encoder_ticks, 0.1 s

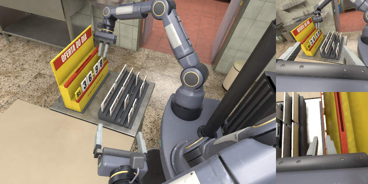R joints 26 39 -2 63 19 80 69, 550 -356 200, 11 59 -80, 98 -18 0, 20. L joints 40 -2 3 117 55 93 31, 336 209 367, 25 -95 -19, -92 -16 -37, 110. Torso joints 543. Base. Camera 287 468 829, 3 -68 -73, -99 -13 8
2339,2493,2027,2762,2262,2963,2830,20,2498,2028,2085,3381,2668,3103,2396,110,543,0,0,2048

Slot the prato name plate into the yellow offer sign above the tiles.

2244,2394,1973,2916,2149,2857,2891,20,2498,2028,2085,3381,2668,3103,2396,110,542,0,0,2048
